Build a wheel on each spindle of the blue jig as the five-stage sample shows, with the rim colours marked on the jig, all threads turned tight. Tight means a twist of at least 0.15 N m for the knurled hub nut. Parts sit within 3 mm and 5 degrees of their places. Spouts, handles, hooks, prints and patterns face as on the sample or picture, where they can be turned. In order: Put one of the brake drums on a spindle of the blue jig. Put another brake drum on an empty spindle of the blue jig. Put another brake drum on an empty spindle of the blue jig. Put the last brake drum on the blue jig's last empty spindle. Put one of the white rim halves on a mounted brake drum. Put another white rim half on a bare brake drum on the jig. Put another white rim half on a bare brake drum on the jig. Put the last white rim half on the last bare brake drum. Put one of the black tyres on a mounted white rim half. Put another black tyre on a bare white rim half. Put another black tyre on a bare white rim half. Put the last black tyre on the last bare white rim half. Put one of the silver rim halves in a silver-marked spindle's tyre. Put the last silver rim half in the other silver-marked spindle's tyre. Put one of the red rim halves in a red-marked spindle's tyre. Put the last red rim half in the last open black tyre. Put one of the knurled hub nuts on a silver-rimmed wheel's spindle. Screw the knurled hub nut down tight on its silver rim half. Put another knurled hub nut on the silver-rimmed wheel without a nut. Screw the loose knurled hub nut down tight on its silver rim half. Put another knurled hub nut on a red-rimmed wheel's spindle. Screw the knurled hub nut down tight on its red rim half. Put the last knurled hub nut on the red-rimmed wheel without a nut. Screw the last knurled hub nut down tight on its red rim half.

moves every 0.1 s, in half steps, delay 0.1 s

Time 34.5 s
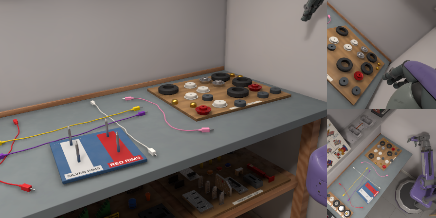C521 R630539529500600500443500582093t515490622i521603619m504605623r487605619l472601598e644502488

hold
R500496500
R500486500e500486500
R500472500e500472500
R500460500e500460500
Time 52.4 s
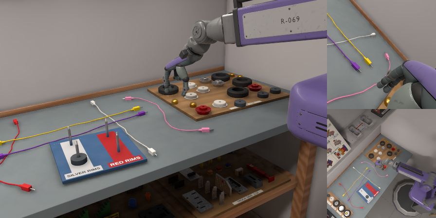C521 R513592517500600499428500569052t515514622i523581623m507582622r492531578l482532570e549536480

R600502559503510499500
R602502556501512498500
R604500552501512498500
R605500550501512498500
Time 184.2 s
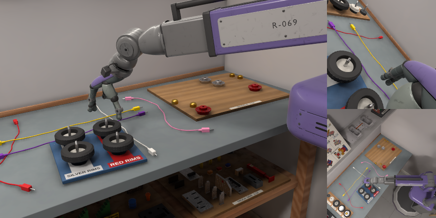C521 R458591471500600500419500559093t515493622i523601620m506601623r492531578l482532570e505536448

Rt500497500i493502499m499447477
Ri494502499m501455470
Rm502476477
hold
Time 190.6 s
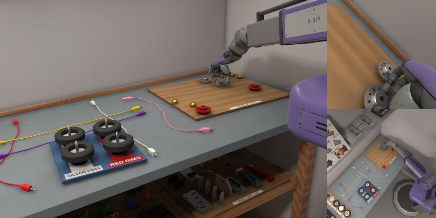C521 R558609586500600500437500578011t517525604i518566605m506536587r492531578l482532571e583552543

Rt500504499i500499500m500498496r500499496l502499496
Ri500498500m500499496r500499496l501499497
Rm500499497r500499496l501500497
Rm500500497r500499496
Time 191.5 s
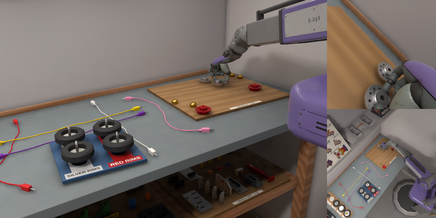C521 R558608585500600500437500578007t517528604i518567605m507534579r492529572l483531564e583550542

R459434444500496500500
R446452427500494500500
R437474412499492502500
R434486408499492502500
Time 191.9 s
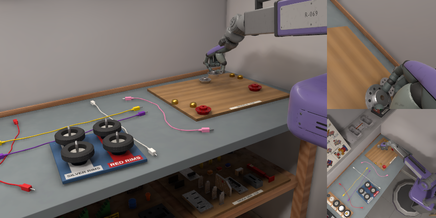C521 R550595575500600500435500576007t517528604i518567605m507534579r492529572l483531564e577540533

R433494410500494500500
R432496409500494500500
R432496409499492502500
R434494408499492502500
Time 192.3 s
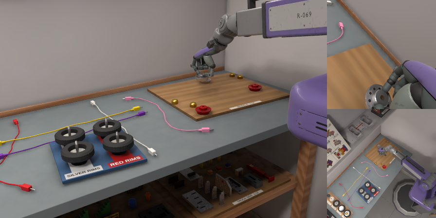C521 R536593556501600500432500573007t517528604i518567605m507534579r492529572l483531564e566538515

R434494408499494502500
R433494410500494500500
R433496410500492500500
R433496410499492502500
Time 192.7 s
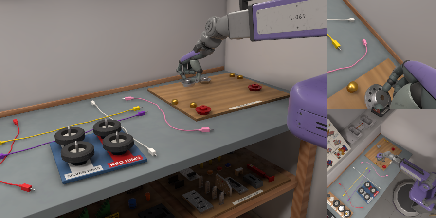C521 R521592537500600501428500570007t517528604i518567605m507534579r492529572l483531564e556537499

R434494408497492501500
R433494410497492501500
R433494410499494502500
R434496408499494502500
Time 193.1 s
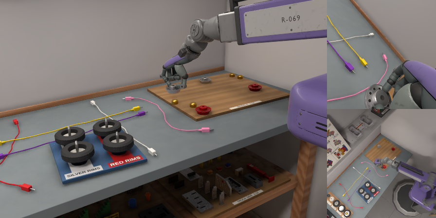C521 R509591521501600500425500566007t517528604i518567605m507534579r492529572l483531564e546536484

R436496409499492502500
R435494411499492502500
R433494410500492500500
R433494410500494500500
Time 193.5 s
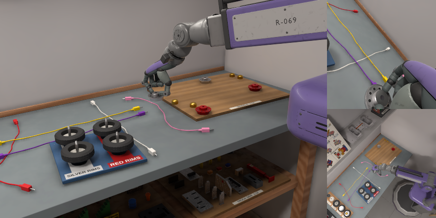C521 R493591499500600500421500562007t517528604i518567605m507534579r492529572l483531564e535536469

R433494410499494502500
R433494410499492502500
R435496411497492501500
R435496411497492501500
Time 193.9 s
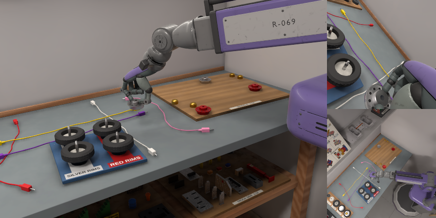C521 R478590480500600501418500558007t517528604i518567605m507534579r492529572l483531564e524535454

R433494410499494502500
R435494411499494502500t501501499i501497498m500500499r500500498l501500500
R434494408499492502500
R433494410499492502500
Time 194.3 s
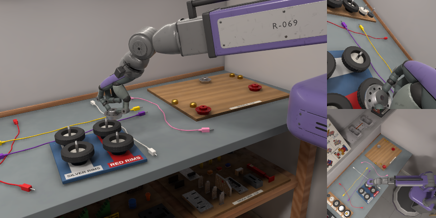C521 R464589462500600501416500554007t518528604i518567605m507534579r492529571l483531564e512535440

R436496414499494502500
R441498419497494501500
R452502433497494501500
R467506451
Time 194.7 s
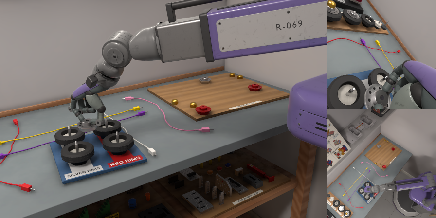C521 R450589443500600500413500550008t518528604i518567605m507534578r492529571l483531564e500534427

R483506473500498500500
R495502490
hold
hold
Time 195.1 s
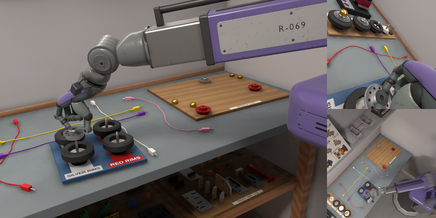C521 R445590436501600500413500548008t518528604i518567605m507534578r492529571l483531564e496536422

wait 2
R502498504
hold
R503498502
hold
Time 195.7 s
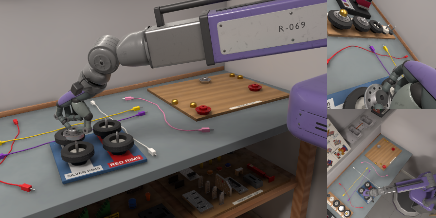C521 R445590437500600500412500548008t518528604i518567605m507534578r492529571l483531564e496536422

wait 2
R501508503499496502500
R502518504499494502500
R501524503
R502526501500498500500
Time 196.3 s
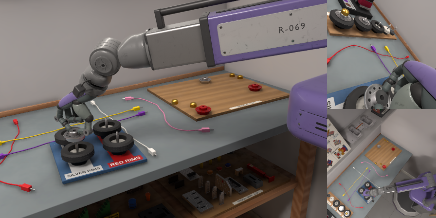C521 R445592437500600500411500546008t518528604i518567605m507534578r492529571l483531564e496537423

R502526501
R502524501i500498500
R502524501t500501500i500499500r500500499
R502524501t500499500i500500499r500500501l501500500
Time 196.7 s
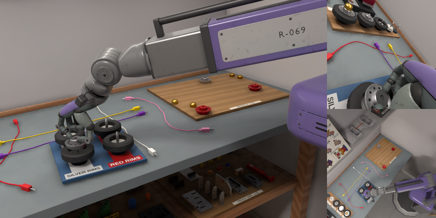C521 R445598437500600500411500546008t518528604i518567605m507534578r492529571l483531564e496542424

R502512501i500501500r499500500l499500500
Rt500499500i500501500r500500499l499500500
Rt500499500i500502500r500500499l501500500
R502496501t499496500i499504500l501500500
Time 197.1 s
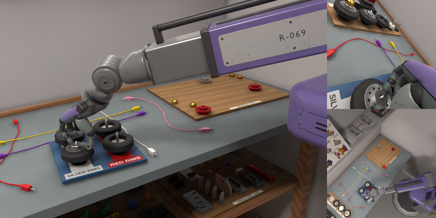C521 R445601437500600500411500546009t519527604i518568605m507534578r492529571l482531563e496545424

hold
Rt499498500m500501503r500500502l500500502
Rm500501505r500501503l500500504
Rm500501503l500501506
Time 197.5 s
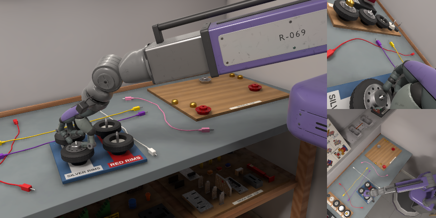C521 R445601437500600500411500546015t518523604i517572605m507534579r492529571l482531564e496545424

R503494502m500501503r499501503
R507480507m500501503r499501503
R514468520500502500500r499501503l500501502
R528464546500504500500m500501503l500501502
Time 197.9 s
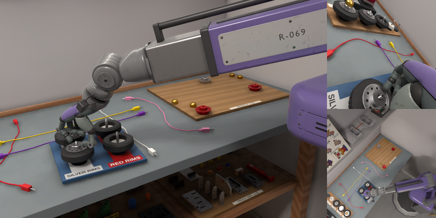C521 R446600438500600500411500546015t517523604i517572605m507535584r491531576l482531569e496543424

R544470569500504500500
R556482588500506500500
R559492595500506500500
R561498596502506501500
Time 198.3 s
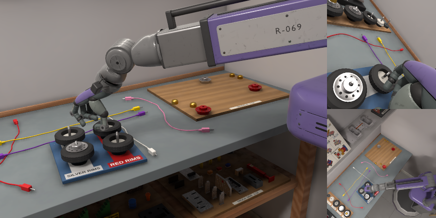C521 R452594448500600500412500548016t517523604i517572605m507536586r491532578l481532570e504538434

R561500596503506499500
R561502596501508498500
R561502596500508500500
R560500598500506500500
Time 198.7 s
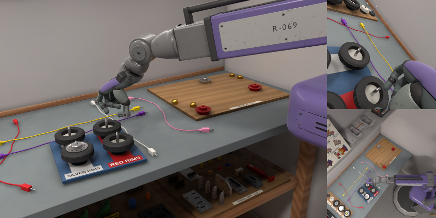C521 R466594471500600500415500552016t517523604i517572605m507536586r491532578l481532570e514538449

R560500598501506498500
R561500599503508499500
R561500596503508499500
R561500596500506500500
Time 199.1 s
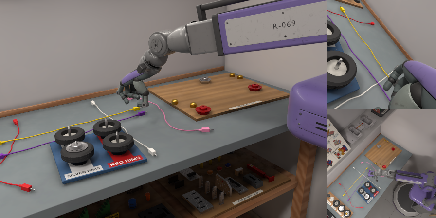C521 R478594491500600500417500556016t517523604i517572605m507536586r491532578l481532570e524539464

R561500596500506500500
R561500596500508500500
R561500596503508499500
R561500596503506499500
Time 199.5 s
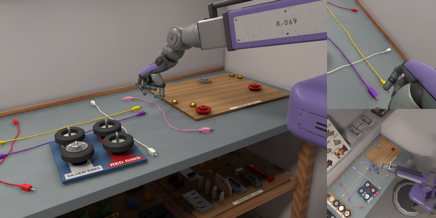C521 R491595511500600499420500560016t517523604i517572605m507536586r491532578l481532570e533539481

R562500597501506498500
R561500596500506500500
R561502596500508500500
R561502596503508499500
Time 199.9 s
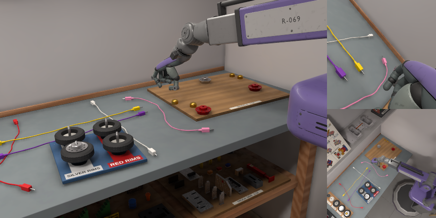C521 R503595531500600499423500564016t517523604i517572605m507536586r491532578l481532570e542540497

R561500596503506499500
R560500593501506498500
R561500596500508500500
R561500596
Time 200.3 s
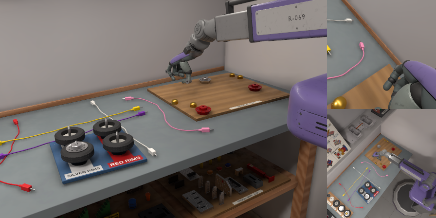C521 R516596552500600499426500567016t517523604i517572605m507536586r491532578l481532570e551541514

R560500593502506501500
R562500594501508498500
R561500596501508498500
R559502595503506499500
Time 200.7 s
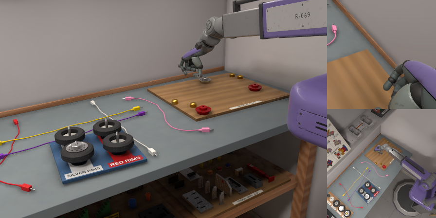C521 R528596572500600499429500571016t517523604i517572605m507536586r491532578l481532570e560541532

R559506595502506501500
R556512588500506500500
R549520577501506498500
R534524551
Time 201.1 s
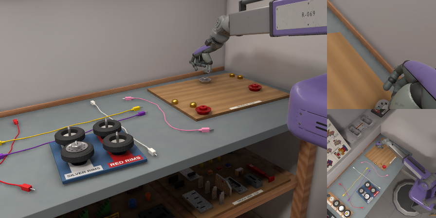C521 R541598591500600499432500574016t517523604i517572605m507536586r491532578l481532570e569543550

R520526529503502499500
R508516510502502501500
hold
hold
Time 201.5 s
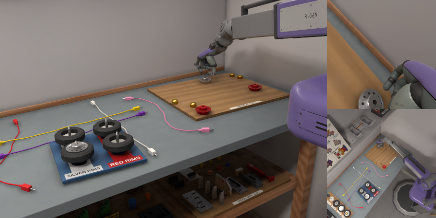C521 R545603599500600500434500575016t517523604i517572605m507536586r491532578l481532570e573548557

hold
hold
R500498496
hold
hold
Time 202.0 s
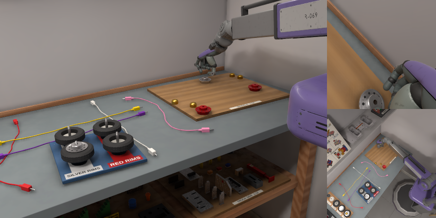C521 R545603599500600500434500575016t517523604i517572605m507536586r491532578l481532570e573548557

R501496498
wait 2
R503506499
R503514499
R503520499
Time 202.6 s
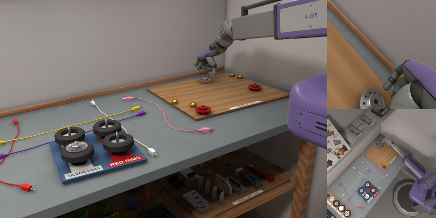C521 R545604599500600500434500575016t517523604i517572605m507536586r491532578l481532570e573548557

R501520498
R501518498
R501512498
R501506498
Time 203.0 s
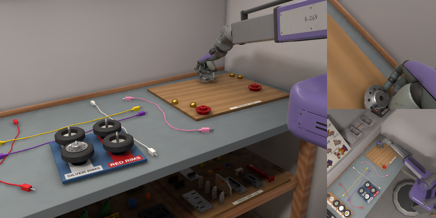C521 R545609599500600500434500575016t517523604i517572605m507536586r491532578l481532570e573552557

hold
Rt500502500i500499501
Rt500505500i500496501
hold
Rt500504500i500496500
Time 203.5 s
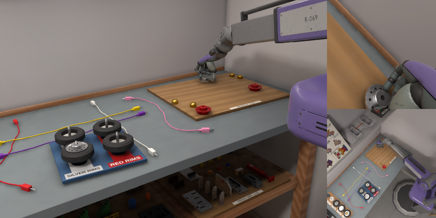C521 R545609599500600500434500575013t517525604i517570605m507536586r491532578l481532570e573553557

hold
Rt500499499i500498499m500500499r500499498l501500499
Rt500499499m500499496r500499496l501500497
Rt500501499i500497499m500498496l502499496
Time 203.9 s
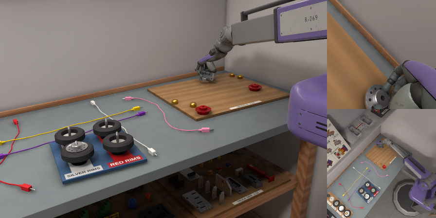C521 R545609599500600500434500575010t517527604i518567605m507536586r491531578l482532570e573553557

Ri500498500m500498496r500499496l502499496
R501498498m500499496r500499496
Rr500499496l501500498
R501496498t500502499m500499498r500499496
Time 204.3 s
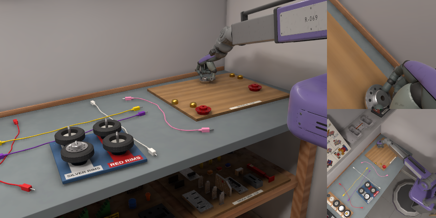C521 R545609599500600500434500575008t517527604i518567605m507534580r491530573l483531565e573553557

R499480497
R495458492
R482436475500498500500
R467428454500496500500
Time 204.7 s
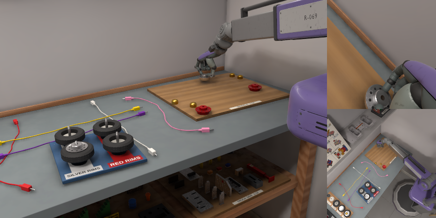C521 R545604598500600500434500575007t517528604i518567605m507533579r491530571l483531563e572550556

R451442435500494500500
R437464419500494500500
R431482410500492500500
R430492408498492499500
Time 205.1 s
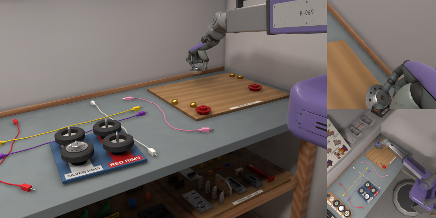C521 R533593584500600501431500573007t517528604i518567605m507533579r491530571l483531563e565540545

R430496408497492501500
R430496408499492502500
R429494409499492502500
R429494409500492500500
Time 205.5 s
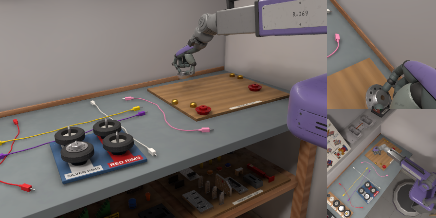C521 R518593565500600500427500568007t517528604i518567605m507533579r491530571l483531563e553538528

R431494410500492500500
R430494408499492502500
R431494410499492502500
R431494410499492502500
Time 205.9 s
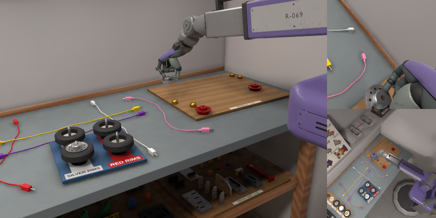C521 R505592548500600500424500565007t517528604i518567605m507533579r491530571l483531563e542538512

R429494409499492502500
R430494408500492500500
R431494410500492500500
R431494410499492502500
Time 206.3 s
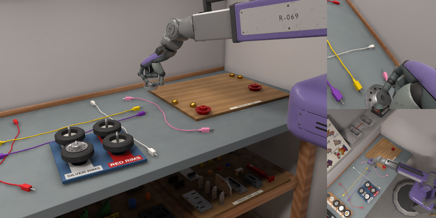C521 R488591527500600501420500560007t517528604i518567605m507533579r491530571l483531563e530537497

R431494410497492501500
R430494408497492501500
R432494412499492502500
R432494412499492502500
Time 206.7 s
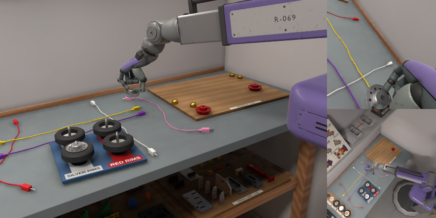C521 R473590508500600500417500555007t517528604i518567605m507533579r491530571l483531563e518536482

R431494410499492502500
R432494409500492500500
R430494408500492500500
R431492410499492502500
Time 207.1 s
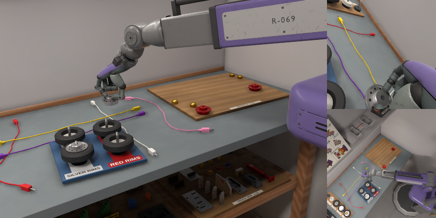C521 R458590489501600500414500551007t517528604i518567605m507533579r491530571l483531563e506535468

R432494412499492502500t500501500i500497499m500500499
R432494412499492502500
R435496415499492502500
R441500424499494502500
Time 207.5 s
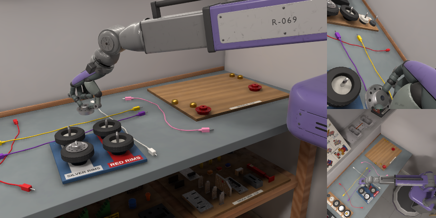C521 R443589471500600500411500546008t517528604i518567605m507533578r491530571l483531563e493535453

R456504442499494502500
R474506463
R490502482
R499500494
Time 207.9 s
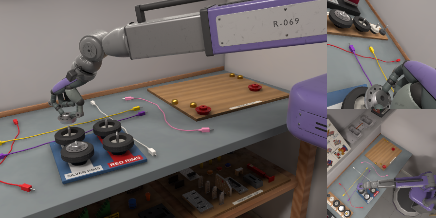C521 R434590460500600500410500543008t517527604i518567605m507533578r491530571l483531563e485536444

hold
hold
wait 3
R503498502
hold
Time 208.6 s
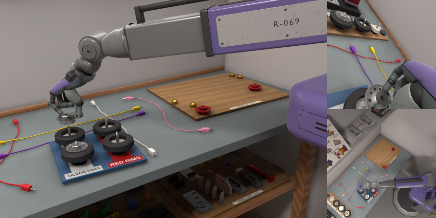C521 R434590460500600500410500543008t517527604i518567605m507533578r491530571l483531563e485536444

hold
hold
R503508499
R503520499500498500500
R502526501
